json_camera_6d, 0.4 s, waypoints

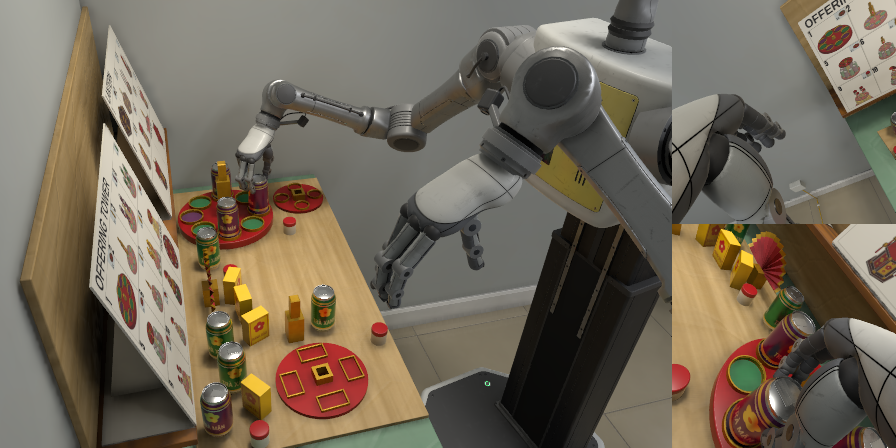R -206 -109 1546, -5 81 59, -58 46 -67, 46, tips 13 19 134, 26 80 136, 7 80 136, -11 47 60. L 107 52 674, -3 81 59, 90 -23 37, 104, tips 9 10 133, 25 -112 135, 7 -113 135, -11 -113 131. Base. Camera 948, 4 -81 -59
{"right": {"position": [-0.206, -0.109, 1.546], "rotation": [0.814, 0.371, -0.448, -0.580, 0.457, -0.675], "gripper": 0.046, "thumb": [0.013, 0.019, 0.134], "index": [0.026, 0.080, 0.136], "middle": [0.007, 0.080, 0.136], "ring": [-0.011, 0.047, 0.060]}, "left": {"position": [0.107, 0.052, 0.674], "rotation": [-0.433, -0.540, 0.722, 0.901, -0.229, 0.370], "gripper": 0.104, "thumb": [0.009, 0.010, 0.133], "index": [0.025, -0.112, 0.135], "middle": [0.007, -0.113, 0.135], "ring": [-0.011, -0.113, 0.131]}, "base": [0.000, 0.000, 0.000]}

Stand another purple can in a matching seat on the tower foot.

{"right": {"position": [-0.207, -0.105, 1.548], "rotation": [0.814, 0.372, -0.447, -0.580, 0.457, -0.675], "gripper": 0.050, "thumb": [0.013, 0.016, 0.134], "index": [0.026, 0.083, 0.136], "middle": [0.007, 0.083, 0.136], "ring": [-0.011, 0.047, 0.060]}, "left": {"position": [0.107, 0.052, 0.674], "rotation": [-0.433, -0.541, 0.721, 0.901, -0.228, 0.370], "gripper": 0.104, "thumb": [0.009, 0.010, 0.133], "index": [0.025, -0.112, 0.135], "middle": [0.007, -0.113, 0.135], "ring": [-0.011, -0.113, 0.131]}, "base": [0.000, 0.000, 0.000]}
